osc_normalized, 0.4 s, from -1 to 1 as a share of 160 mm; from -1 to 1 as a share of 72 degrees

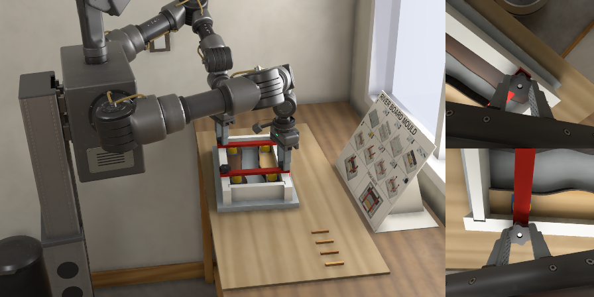R 579 -27 988, 0 0 -100, -8 100 0, 30. L 441 207 988, 0 0 -100, -25 97 0, 30. Base. Camera -14 -1609 1904, 22 86 -45, 96 -26 -4

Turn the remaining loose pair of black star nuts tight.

[0.000, -0.002, -0.002, 0.000, 0.000, 0.011, 0.23, -0.002, -0.001, -0.001, 0.001, 0.000, 0.010, 0.23, 0.000, 0.000, 0.000]
